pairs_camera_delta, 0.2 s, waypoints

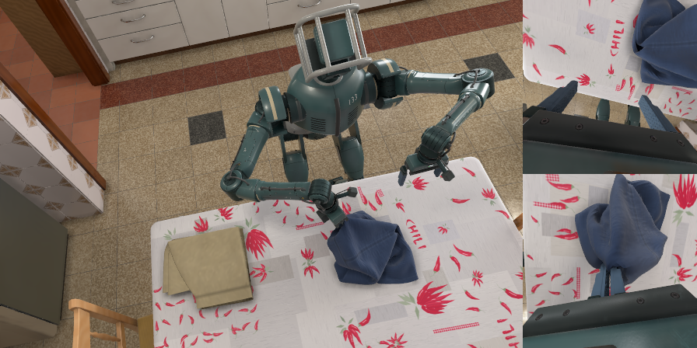R 261 163 1345, 42 54 73, 42 60 -68, 5. L 506 10 1293, 11 51 85, -97 25 -2, 110. Base. Camera 1404, -11 -51 -85

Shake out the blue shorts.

R: position x=-3 y=-11 z=-17 rotation rx=-3.6 ry=-7.5 rz=-4.4 grip=-5 | L: position x=+0 y=+0 z=+0
